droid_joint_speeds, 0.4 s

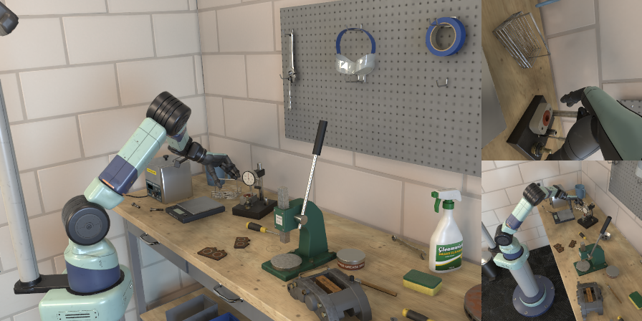R joints -27 46 56 94 78 -64 -126, 397 504 126, 55 -30 -78, 54 84 5, 96, tips 14 -11 123, 24 104 125, 6 105 125, -10 40 66, -22 39 59. Camera 504 -1213 668, -3 96 -26, 100 1 -7

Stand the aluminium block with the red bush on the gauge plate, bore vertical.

[0.02, -0.04, 0.02, 0.03, 0.03, -0.01, -0.01, 0.00, 0.000, 0.000, 0.000, 0.000, 0.000, 0.000, 0.000, 0.000, 0.000, 0.000, 0.000, 0.000, 0.000, 0.000, 0.000]
